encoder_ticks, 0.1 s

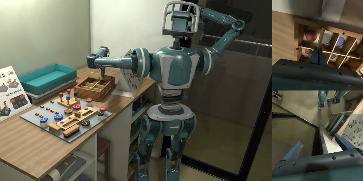R joints -7 132 43 106 -39 102 -139, 319 -267 472, 0 0 -100, 0 100 0, 110. L joints 73 56 -76 81 -101 88 -97, 519 374 116, 1 2 -100, -86 51 0, 4. Torso joints 491. Base. Camera -1299 623 869, 87 -26 -43, -25 -97 7
1967,3554,2536,3252,1599,3209,468,110,2879,2680,1186,2967,901,3055,950,4,491,0,0,2048

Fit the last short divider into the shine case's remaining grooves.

1967,3553,2536,3252,1599,3210,468,110,2871,2676,1186,2955,909,3048,939,0,491,0,0,2048
